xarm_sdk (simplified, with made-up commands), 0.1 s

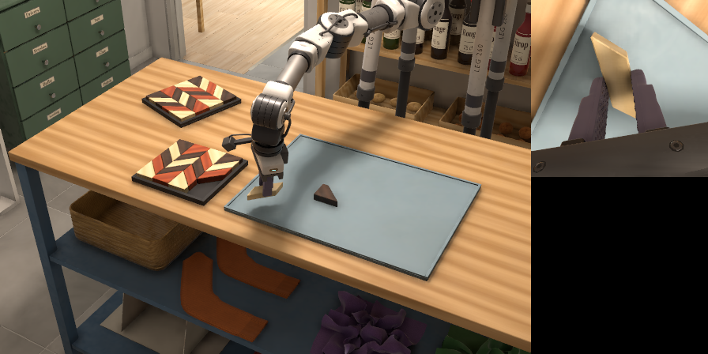R 917 -93 70, -13 -14 -98, -69 -70 19, 23. Base. Camera 2051 609 1009, -70 -43 -56, -51 86 -2
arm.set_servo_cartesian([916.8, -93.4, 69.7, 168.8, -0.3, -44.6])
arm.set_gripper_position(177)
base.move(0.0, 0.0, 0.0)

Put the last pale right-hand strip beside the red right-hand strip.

arm.set_servo_cartesian([916.8, -93.3, 69.9, 168.8, -0.3, -44.5])
arm.set_gripper_position(100)
base.move(0.0, -7.5, 0.0)
